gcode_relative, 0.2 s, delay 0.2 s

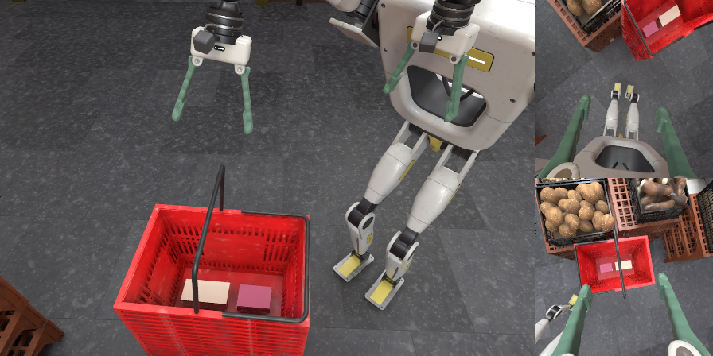R 701 -184 1263, 32 8 -94, 66 -74 16, 124. L 351 55 1268, 0 0 -100, 0 -100 0, 124. Camera 1000 290 1669, -48 -51 -72, -73 68 0

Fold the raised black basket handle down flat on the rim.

T1 G91 G1 X0.3 Y0.0 Z-18.9
T2 G91 G1 X-0.1 Y-0.2 Z-18.6
